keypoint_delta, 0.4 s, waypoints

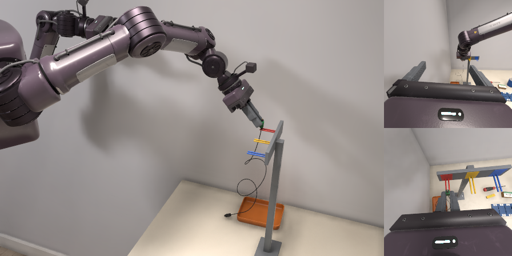R 195 565 1078, 61 75 -25, -38 0 -93, 9. L -198 368 1295, 97 7 -21, -22 17 -96, 110. Camera 987, 0 48 88, 100 0 0

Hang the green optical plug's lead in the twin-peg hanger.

R521502491497499492504499508 L500500500500500499500500499
